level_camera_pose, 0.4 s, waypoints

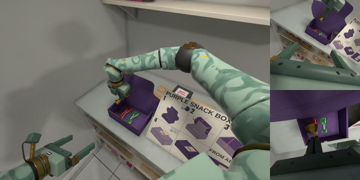R -73 481 427, 8 99 10, 82 -1 -57, 3. L -212 454 174, 42 55 72, 91 -24 -35, 110. Base. Head -24 45. Camera 657, 0 70 71, 100 0 0
R482620357508599510582499443003 L447613293542555572591476465110 B500500500 E500500

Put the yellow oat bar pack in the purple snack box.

R483646359507599510585500448004
